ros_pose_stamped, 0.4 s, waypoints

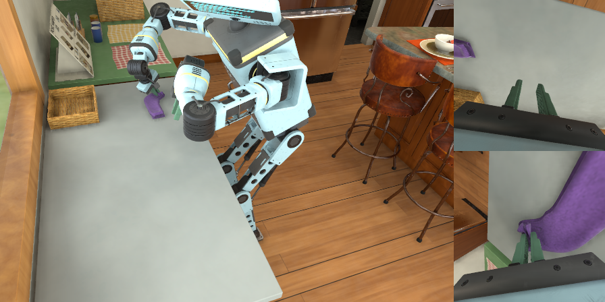R 392 -320 826, -39 -33 -86, 66 55 -51, 7. L 378 78 959, 34 -1 -94, 2 100 0, 30. Base. Camera 596 1180 1741, -28 -70 -65, -94 33 5
right_pose: {position: {x: 0.3921, y: -0.3198, z: 0.8263}, orientation: {x: -0.407, y: -0.874, z: 0.241, w: 0.112}}
right_gripper: {position: 0.0070}
left_pose: {position: {x: 0.3785, y: 0.0778, z: 0.9591}, orientation: {x: 0.011, y: 0.985, z: -0.003, w: 0.170}}
left_gripper: {position: 0.0300}
base: {forward: 0.0000, left: 0.0000, turn_left: 0.000}

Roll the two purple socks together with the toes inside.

right_pose: {position: {x: 0.3923, y: -0.3194, z: 0.8289}, orientation: {x: -0.408, y: -0.874, z: 0.242, w: 0.112}}
right_gripper: {position: 0.0000}
left_pose: {position: {x: 0.3783, y: 0.0777, z: 0.9590}, orientation: {x: 0.011, y: 0.985, z: -0.003, w: 0.170}}
base: {forward: -0.0001, left: 0.0000, turn_left: 0.000}
